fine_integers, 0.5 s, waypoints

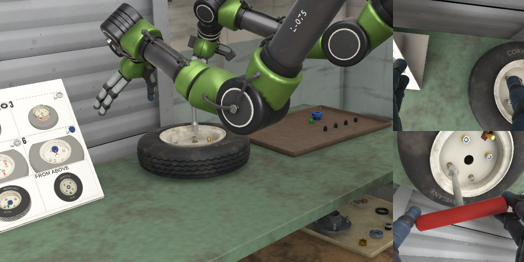R 744 -3 197, 20 26 -94, -59 80 10, 99, tips 0 -59 145, 12 62 146, -12 53 147. L 732 221 205, 53 0 -85, 0 -100 0, 126, tips 0 75 146, 12 -74 146, -12 -74 146. Base. Camera -339 933 505, 72 -63 -29, -66 -75 -4
74437,-252,19706,-8764,27165,2760,9931,0,-5916,14509,1151,6192,14581,-1151,5258,14710,73195,22105,20533,-30188,44,-8667,12610,0,7483,14564,1152,-7413,14645,-1151,-7395,14648,0,0,0

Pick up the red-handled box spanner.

74876,-615,18484,-9944,26751,2968,8378,0,-5404,14604,1151,5265,14784,-1152,5414,14708,73190,22142,20535,-30191,40,-8672,12610,0,7405,14588,1152,-7371,14627,-1152,-7345,14679,1,3,0
